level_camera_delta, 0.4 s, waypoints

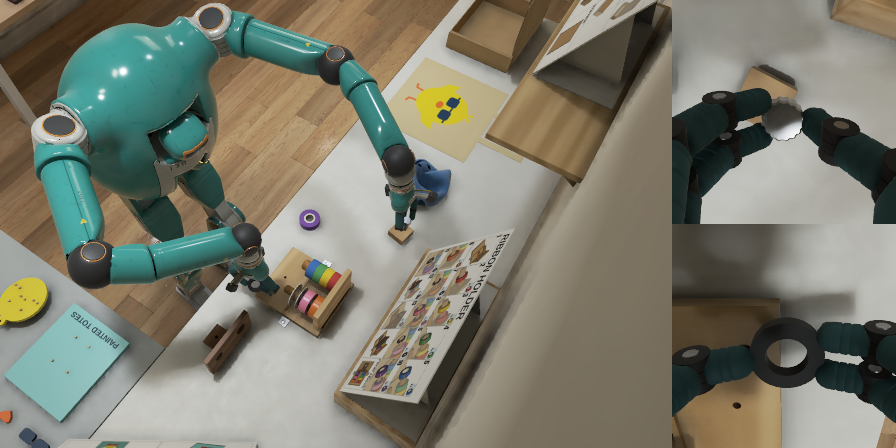R -175 1254 562, 0 100 -1, -86 0 51, 32, tips 0 -24 129, 12 25 131, -12 24 130. L 205 1187 719, 20 98 -6, -33 1 -94, 15, tips 0 18 145, 12 -15 145, -12 -14 145. Base. Camera 1298, 2 86 51, 100 -2 0

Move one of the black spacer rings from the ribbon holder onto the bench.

R480503526501447501485t500507498i500494498m500494498 L500500500500500500485t500487494i500510496m500509497 B500500500
